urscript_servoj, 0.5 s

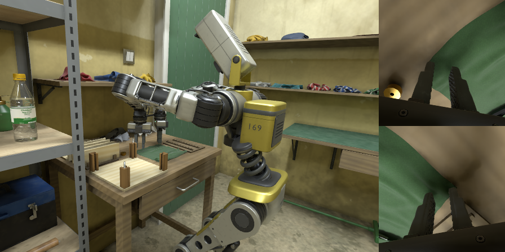R joints 99 14 -113 76 -76 73 5, 505 -51 832, 0 0 -100, 79 -61 0, 22. L joints 102 19 -117 80 -74 69 4, 504 90 831, 0 0 -100, -78 -62 0, 22. Torso joints 332. Base. Camera -298 791 1182, 57 -79 -22, -80 -59 6
servoj([1.7213, 0.2401, -1.9642, 1.3180, -1.3306, 1.2655, 0.0948]) # right
rq_move(205) # right
servoj([1.7802, 0.3343, -2.0499, 1.3970, -1.2880, 1.2075, 0.0628]) # left
rq_move(203) # left
set_torso([0.332])
set_base([0.000, 0.000, 0.0000])

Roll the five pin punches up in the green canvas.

servoj([1.6900, 0.2272, -1.9745, 1.2935, -1.3462, 1.2439, 0.0881]) # right
servoj([1.7520, 0.3332, -2.0612, 1.3905, -1.3065, 1.1829, 0.0623]) # left
set_base([0.000, 0.000, -0.0002])
